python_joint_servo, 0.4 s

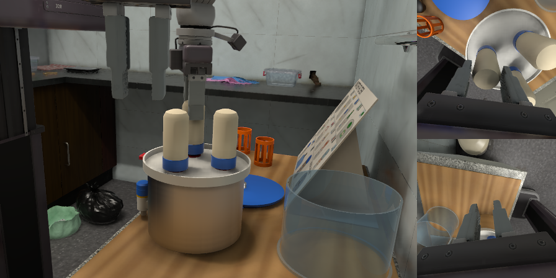R joints 26 37 23 80 0 39 -135, 470 -388 328, 0 -1 -100, -94 -33 0, 26. L joints -34 41 34 78 0 26 -117, 407 -49 238, 0 0 -100, 48 -88 0, 51. Torso joints 932. Base. Camera 636 -704 375, -28 92 -27, 95 30 4
right.servo_j([0.450, 0.653, 0.405, 1.389, -0.005, 0.687, -2.358])
right.gripper.move(0.026)
left.servo_j([-0.602, 0.718, 0.602, 1.368, 0.001, 0.448, -2.042])
left.gripper.move(0.051)
torso.move(0.932)
base.move(0.000, 0.000, 0.000)

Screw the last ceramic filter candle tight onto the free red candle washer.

left.servo_j([-0.602, 0.719, 0.598, 1.367, 0.001, 0.454, -1.151])
